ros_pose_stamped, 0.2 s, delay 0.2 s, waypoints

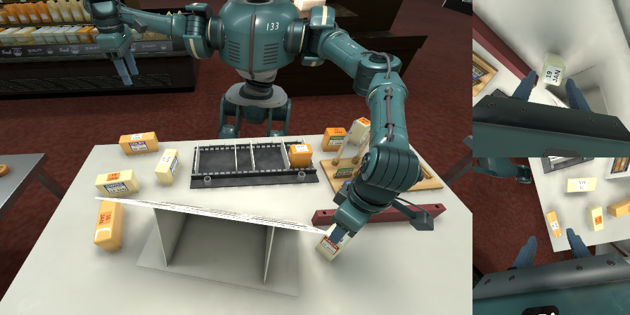R 361 -333 312, 0 0 -100, 97 25 0, 57. L 640 294 133, 0 1 -100, 79 -62 -1, 57. Base. Camera 894 108 595, -67 -15 -73, -20 98 -2
right_pose: {position: {x: 0.3606, y: -0.3331, z: 0.3122}, orientation: {x: -0.611, y: -0.791, z: -0.001, w: 0.003}}
right_gripper: {position: 0.0569}
left_pose: {position: {x: 0.6401, y: 0.2939, z: 0.1332}, orientation: {x: -0.900, y: -0.437, z: -0.004, w: 0.006}}
left_gripper: {position: 0.0572}
base: {forward: 0.0000, left: 0.0000, turn_left: 0.000}

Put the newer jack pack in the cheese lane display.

right_pose: {position: {x: 0.3605, y: -0.3332, z: 0.3129}, orientation: {x: -0.611, y: -0.791, z: -0.001, w: 0.003}}
left_pose: {position: {x: 0.6458, y: 0.2919, z: 0.1041}, orientation: {x: -0.897, y: -0.442, z: -0.003, w: 0.006}}
base: {forward: 0.0003, left: 0.0002, turn_left: 0.000}
